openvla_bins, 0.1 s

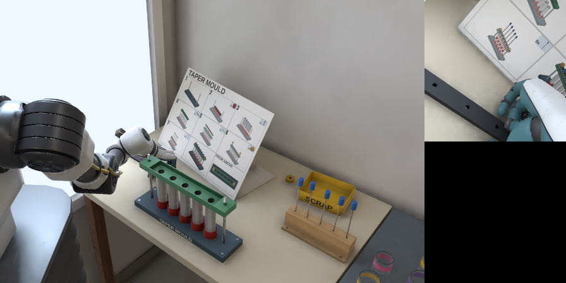R -175 108 1527, -1 83 56, 64 -42 64, 20, tips 16 22 106, 17 71 107, 6 44 75, -10 41 66, -21 39 59. Base. Camera 1729, 1 -83 -56

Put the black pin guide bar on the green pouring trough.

128 128 128 128 128 128 36 128 130 128 128 126 128 128 128 128 128 128 128 128 128 128 128 128 128
